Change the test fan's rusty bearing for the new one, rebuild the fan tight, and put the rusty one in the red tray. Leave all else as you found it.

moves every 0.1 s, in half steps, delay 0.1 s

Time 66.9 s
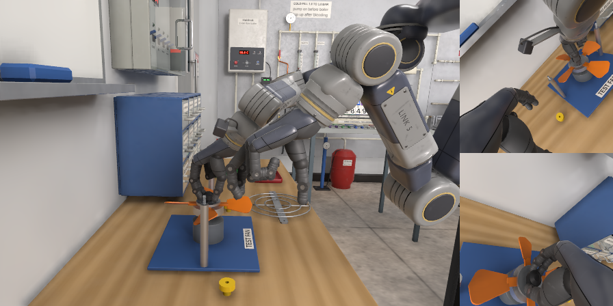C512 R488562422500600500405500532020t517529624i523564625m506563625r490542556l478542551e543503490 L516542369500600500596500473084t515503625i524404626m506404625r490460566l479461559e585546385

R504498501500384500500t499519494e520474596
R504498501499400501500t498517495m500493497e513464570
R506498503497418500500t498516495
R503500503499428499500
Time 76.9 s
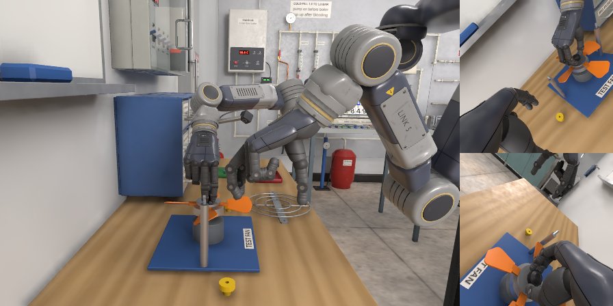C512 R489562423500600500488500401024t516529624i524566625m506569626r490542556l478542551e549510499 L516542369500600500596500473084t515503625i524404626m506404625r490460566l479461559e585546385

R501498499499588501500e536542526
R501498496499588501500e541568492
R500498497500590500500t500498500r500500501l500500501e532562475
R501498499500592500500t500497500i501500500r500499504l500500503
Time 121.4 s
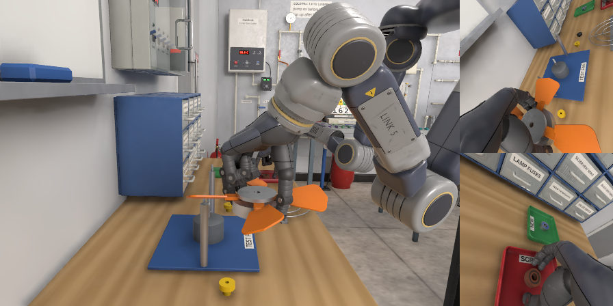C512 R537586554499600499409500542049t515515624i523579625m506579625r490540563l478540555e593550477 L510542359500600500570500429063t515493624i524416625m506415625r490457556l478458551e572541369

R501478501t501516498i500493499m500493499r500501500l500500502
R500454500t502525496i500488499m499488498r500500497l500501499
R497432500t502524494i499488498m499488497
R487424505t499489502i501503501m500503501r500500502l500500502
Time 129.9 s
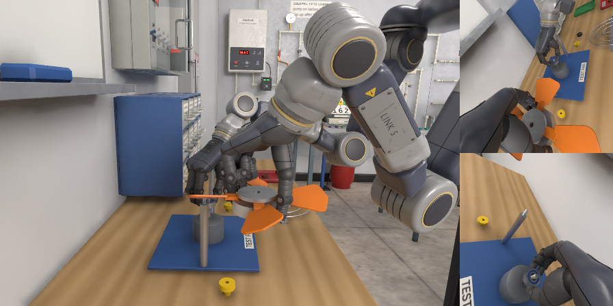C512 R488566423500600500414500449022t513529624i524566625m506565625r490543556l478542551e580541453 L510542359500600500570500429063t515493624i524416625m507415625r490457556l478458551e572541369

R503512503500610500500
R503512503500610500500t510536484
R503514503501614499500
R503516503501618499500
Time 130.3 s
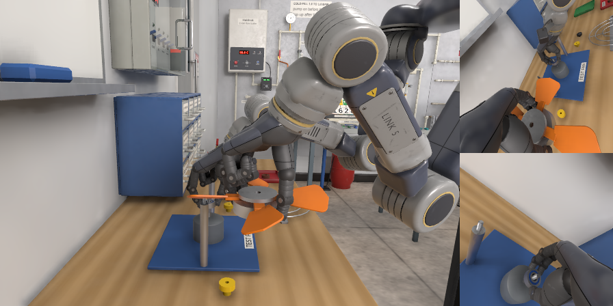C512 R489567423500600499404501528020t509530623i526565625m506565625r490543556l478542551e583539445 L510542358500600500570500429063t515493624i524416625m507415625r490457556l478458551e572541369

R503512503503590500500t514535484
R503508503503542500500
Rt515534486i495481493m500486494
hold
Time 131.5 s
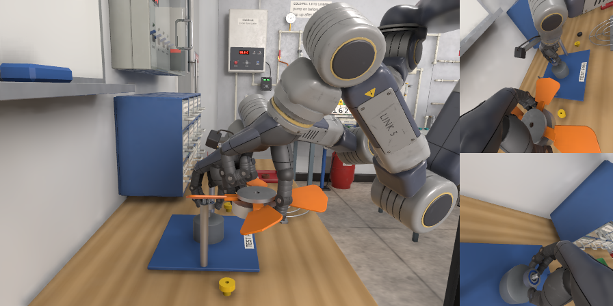C512 R489567423500600500422500562031t510524623i526570625m506569625r490542556l478541551e580535439 L510542358500600500570500429063t515493624i524416625m507415625r490457556l478458551e572541369

R501466499489506495500t505500501i497499500m500500501r500499507l501498506
R501466499489510495500t504510500i498489500m500490500r500499509l501498507
R503482500494512497500t503504500i499499500m500499500r500499506
R501496501499512499500t502511498i499496499m500496498r500500501l500500501
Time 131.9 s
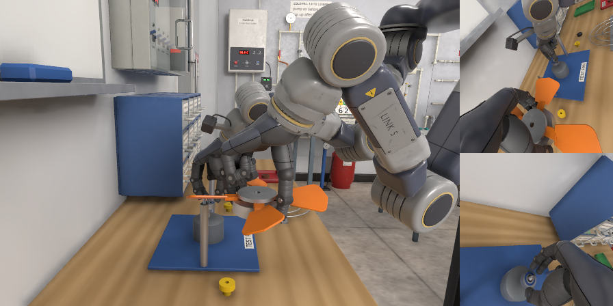C512 R489562422503600494426506567023t515528624i524565625m506565625r490541565l479539559e578532437 L510542358500600500570500429063t516493625i524416625m507415625r490457556l478458551e572541369

R501500501500510500500t500503500i500495500m500496500r500500501l500500501
R503502503500508500500t500501501i500496501m500496501
R503500503t499500502i500497501m500497501
Rt500499500i500499500m500499500
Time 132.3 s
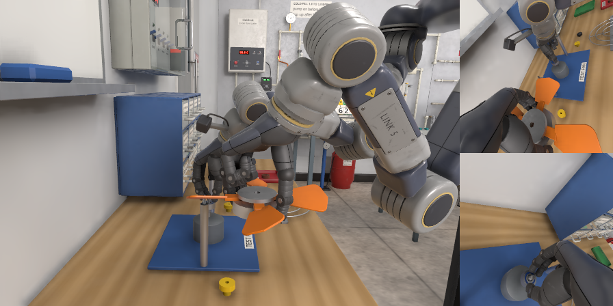C512 R489562422503600494430506571017t515530625i524562626m506562625r490541566l478539559e577531436 L510542358500600500570500429063t516493625i524416625m507415625r490457556l478458551e572541369

Rt501510497i499493498m500494498r500500498l501501499
R501504501t500502500i500499500m500499500r500499500l501500500
R501512501
R503518503r500500501l500500501
R503520503
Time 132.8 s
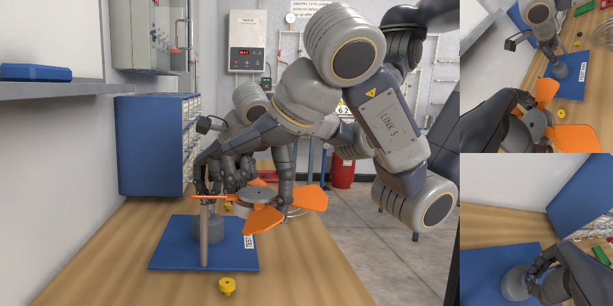C512 R489564422502600494430506571012t515533624i523559625m506560625r490540566l479539559e577531437 L510542358500600500570500429063t516493625i524416625m507415625r490457556l478458551e572541369

R504526501500500500500
R504534501
R504542501i501504501
R504546501m500502501
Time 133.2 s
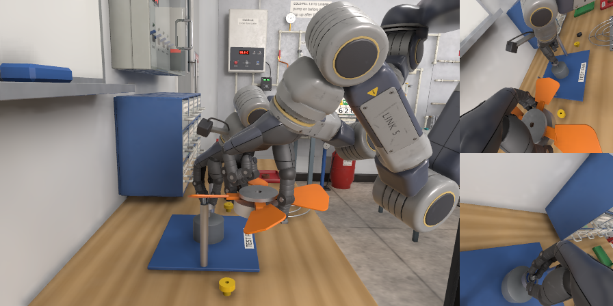C512 R489565422501600494430505571012t515533625i523558625m506560624r490540566l479539560e577532437 L511542358500600500570500429063t516493625i524416625m507415625r490457556l478458551e572541369

R506542503i501505501
R507534501i502506501
R507534501i502507502m501504503
Ri502507502
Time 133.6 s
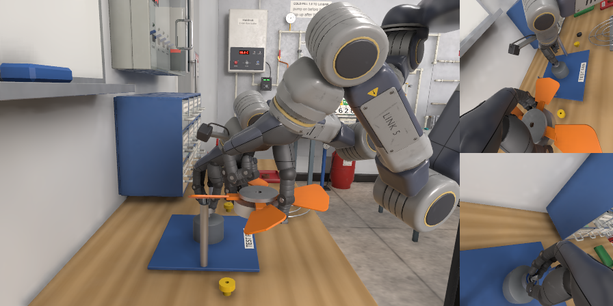C512 R488567423500600494430505571012t515532625i523558624m506559623r490540566l479539560e577532437 L511542358500600500570500429063t516493625i524416625m507415625r490457556l478458551e572541369

Ri502508503m501505504
R507540501t501502499
R507550501i502509503m501506504
R507554501i502510503
Ri502511504m501507505
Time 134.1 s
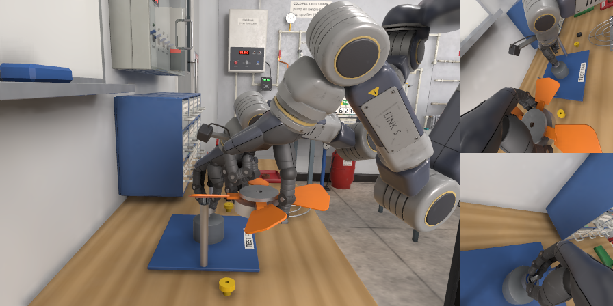C512 R488567423499600494430504571012t515531624i523557624m506558623r490540566l479539560e577532438 L511542359500600500570500429063t516493625i524416625m507415625r490457556l478458551e572541369

Ri501507502m500505503
Rt501509498i500502501m500500501r500500498l500500498
Rt502515496i500498499m500497499r500500497
R508540500t502517495i499497499m500496499l501500497
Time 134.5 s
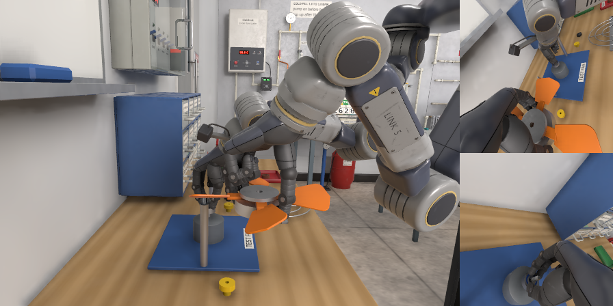C512 R488567423499600494430504571010t514532624i523556623m506557622r490540564l479539558e577532438 L511542359500600500570500429063t516493625i524416625m507415625r490457556l478458551e572541369

R507518498t503519494i499496499m500496500r500500497
R503498500t502515495i499497500m500498500r500500497l501501497
R506494500t502512496i500499500m500499500
R508496500t502508498i501501501m500500501r500500497l500500498
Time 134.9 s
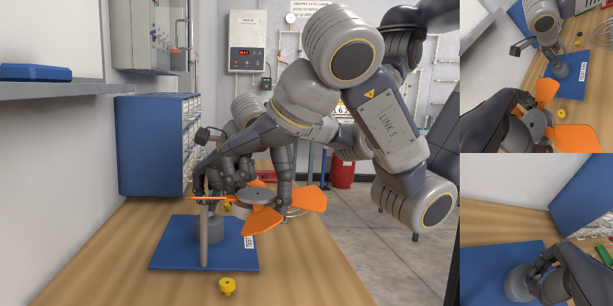C512 R489568422503600494430506571004t515537623i522555624m506556623r491540561l479540555e577532437 L510542358500600500570500429063t516493625i524416625m507415625r490457556l478458551e572541369

R507496504t501504499i501502501m500501501l500500498
R506498505t501500500i500502500m500502501r500500497l500500498
R503500508t499496501i500501500m500502501r499501499l500501499
R500500508i500501501m500502502r499501501l500500501
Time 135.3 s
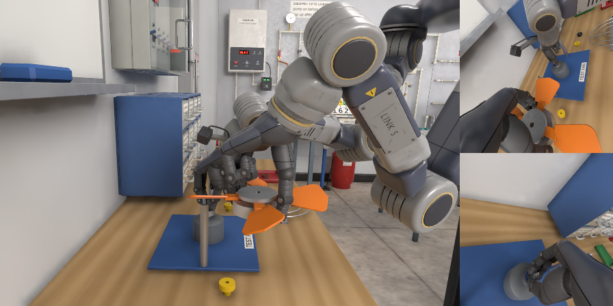C512 R489568422502600494430506571006t516537623i523558624m506558624r490540558l479540553e578533438 L510542358500600500570500429063t516493625i524416625m507415625r490457556l478458551e572541369

R497500506t499497501r500501504l500500503
R499504501i500502501m500503501r500500504l500499504
R500512500t500498501i500502500m500504501r500499506l500499505
R501518499t500498500i500503500m500505501
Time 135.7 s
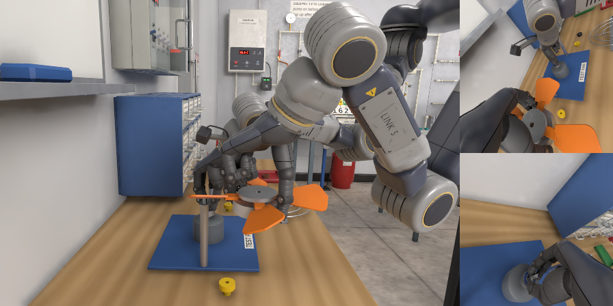C512 R489568423502600494430506571010t515534624i523558625m506558624r490540563l478539557e578532438 L510542358500600500570500429063t516493625i524416625m507415625r490457556l478458551e572541369

R504526498r500500502
R504532498m501505502r500500501
R504540498t501498501i501504501m501506503
R506538500t502499501i501503501m500504502
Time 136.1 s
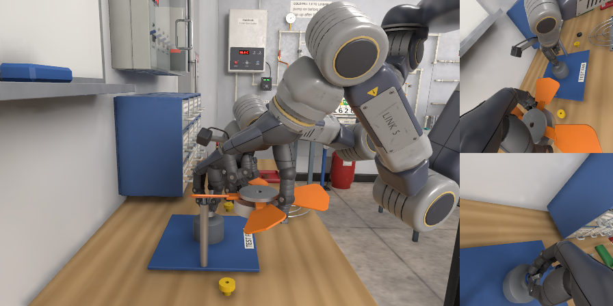C512 R488569423501600494430505571011t513533624i523558624m506559624r490540566l478539559e578532438 L511542359500600500570500429063t516493625i524416625m507415625r490457556l478458551e572541369

R507534498t502506499i501500501m500500501r500501499l501500499
Rt503512497i500497500m500497500r500500497l501500497
Rt503514496i500497499m500496499
Rt503511497i500499500m500498500r500500497l501500497
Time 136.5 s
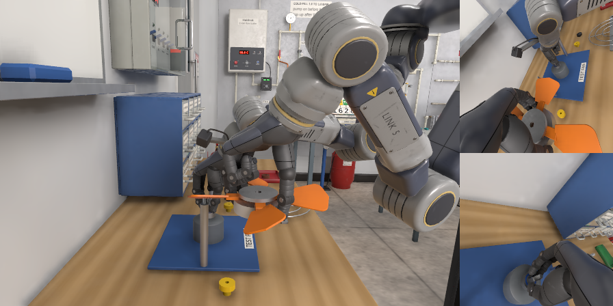C512 R488569423500600494430505571008t513533624i523556624m506556623r490540564l479539557e578533438 L511542359500600500570500429063t516493625i524416625m507415625r490457556l478458551e572541369

R507540498t503507498i500501501m500502501r500500497l501500498
R507546501t503504499i501503502m500504502r500500497l500500498
R508550500500518494500t503503499i501505502m500505502l500501498
R508550500498548493500r500501499
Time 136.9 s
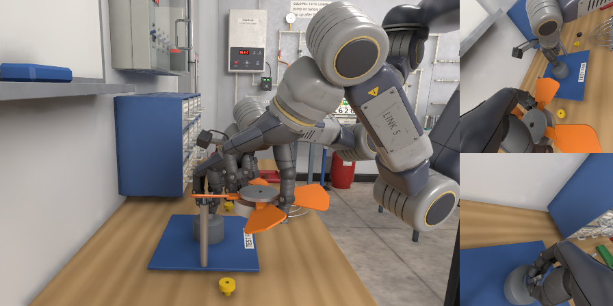C512 R488570423499600494434504575007t511532624i522553622m506555622r490540560l479539554e577532438 L511542359500600500570500429063t516493625i524416625m507415625r490457556l478458551e572541369

R510548498498530493500t504503500m500506503l500501500
R511548500500476494500t506506499i501506503m500503503l500500501e524524509
R511548500500456494500t507511498i501503502m500501502r499501499 Lm499515497
R510548501500474494500t506515496i500501501m500500501l500501499
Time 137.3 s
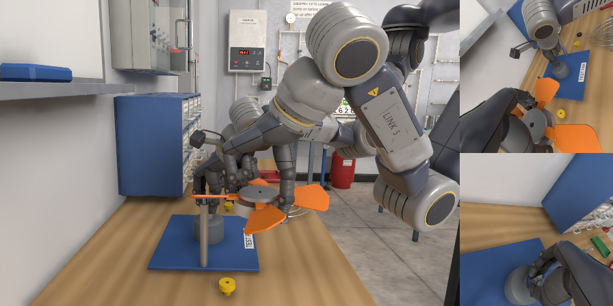C512 R488570423499600493432504573007t512533624i522553622m506555621r490541560l479540555e578532437 L511542358500600500570500429063t516493625i524416625m507415625r490457556l478458551e572541369

Rr500501498l500501498
Rt504513496r500501498
Rt504511497i501502502m500502502
R506530503t504508498i501505502m500504502
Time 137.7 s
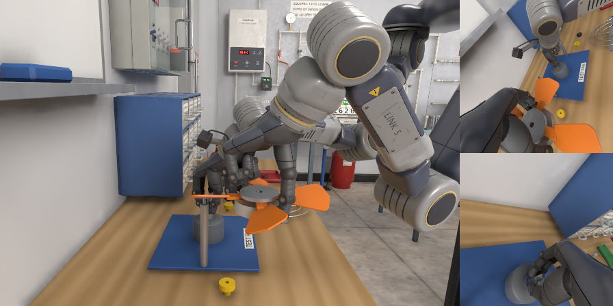C512 R488570422500600493430505571005t512534623i522553621m506554621r490542558l478541553e578532437 L511542358500600500570500429063t516493625i524416625m506415625r490457556l478458551e572541369

R503504503t503498500i501512504m501511504r500498503l501499502
R501480501t503488501i502520504m501518504r500499504l500499503
R500456503t502484501i502521503m501519503l500498506
R504436504500496500500i501513501m500512501r500500502 L502494513
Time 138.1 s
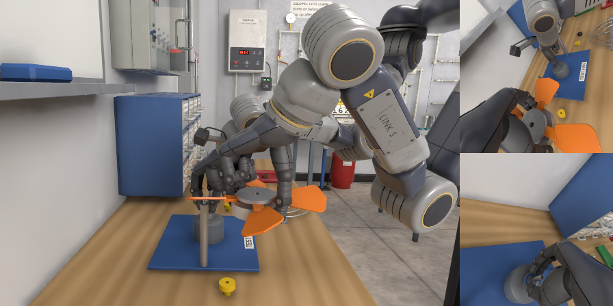C512 R488566422503600494430506571031t515525624i524571625m507571625r490541561l478540556e577531436 L510542358500600500570500429063t516493625i524416625m506415625r490457556l478458551e572541369

R509426505501490501500i500505500m500505500r500500502 L497494533
R519428523501478501500r500500502 L487496554
R536436556501466501500r500500502l501500501 L479498571
R551458583501460501500r500500502 L476500584
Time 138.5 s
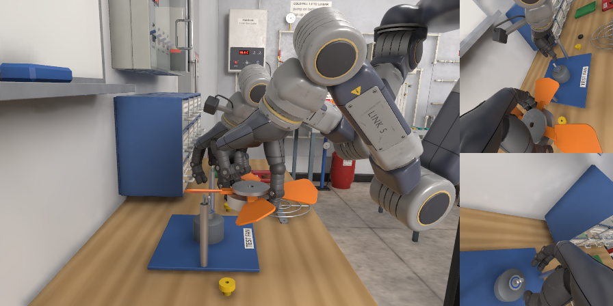C512 R492551428503600495420505559042t515518624i524576625m506576625r490541564l478539559e579533438 L507542368500600500570500429063t516493625i524416625m506415625r490457556l478458551e573541372

R561482596501462501500r500500502 L474498591
R560502603501464501500 L473498593500502500500
R551514606503462503500 L472496591t500470495
R536528608503462503500 L472498591
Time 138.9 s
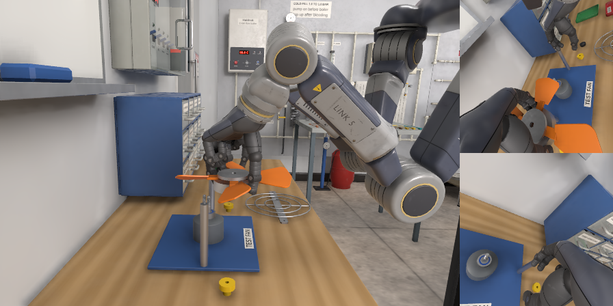C512 R503550450502600497406503534043t515518624i524576625m506576625r490541565l479539560e589545452 L500542388501600500570499428063t516493625i524416625m506415625r490457556l478458551e572540378

R522540608501462501500 L472498591
R505552606501462501500 L474498591
R490560601503462503500 L473496590500502503500
R483566594503464503500e498504520 L474506588
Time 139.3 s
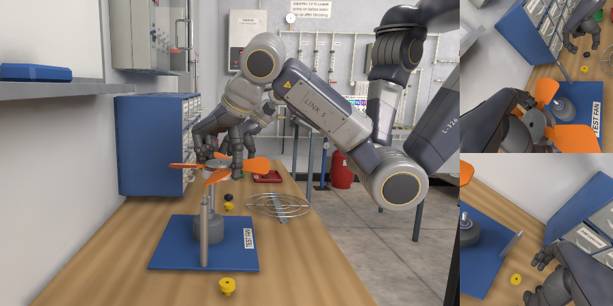C512 R505561473501600499400501506043t515518624i524576625m506576625r490541566l479539560e595549463 L494542408500600500569499428062t515493624i524416625m506415625r490457556l478458551e569538384

R481568590501464501500 L474520583
R484562573500470503500 L479540566
R489550550500482503500 L488558541
R495532526501492501500 L498560517e523514505
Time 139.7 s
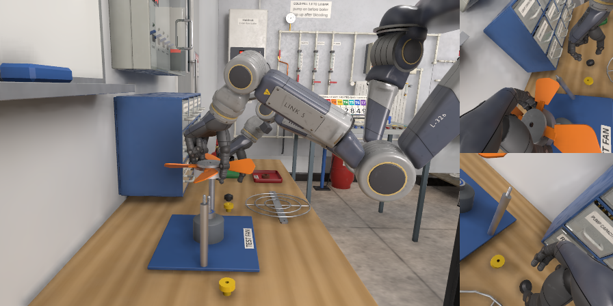C512 R501574489501600499401500485043t515518624i524576625m506576625r490541566l479539560e592549466 L489551423500600499569499428062t515493624i524416625m506415625r490457556l478458551e570537388

R500512508 L501548501
R503500500501500501500 L503528497
L503510497
hold
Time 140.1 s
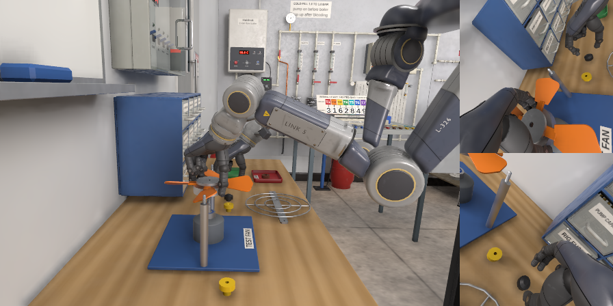C512 R501576490500600500401500484043t515518624i524576625m506576625r490541566l479539560e592549466 L489558423500600500569500428062t515493624i524416625m506415625r490457556l478458551e573539388

hold
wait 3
R501498496
hold
hold
